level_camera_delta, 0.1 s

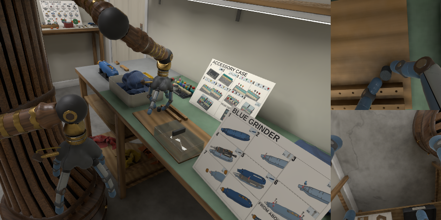R -232 607 540, 0 100 0, 34 0 94, 195, tips 0 -110 179, 109 0 179, 0 109 179, -109 0 179. L 8 626 1126, -5 99 -13, -94 0 34, 30, tips 0 25 179, 143 0 160, 0 -25 179, -146 0 158. Base. Camera 663, 4 50 87, 100 -7 0

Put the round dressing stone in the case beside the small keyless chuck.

R500500500500500500500 L500499499500500500491t500494500i503500497m500505500r500500500 B500500500
